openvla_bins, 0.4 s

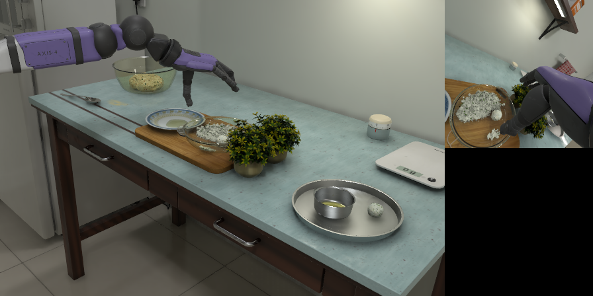R -28 -136 1135, 28 81 52, 93 -37 7, 93, tips 15 -10 122, 21 104 119, 4 105 123, -13 106 120, -28 101 98. Base. Camera 1272, 3 -91 -42

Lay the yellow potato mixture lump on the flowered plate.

128 128 128 128 128 128 255 128 128 128 128 128 128 128 128 128 128 128 128 128 128 128 227 125 128
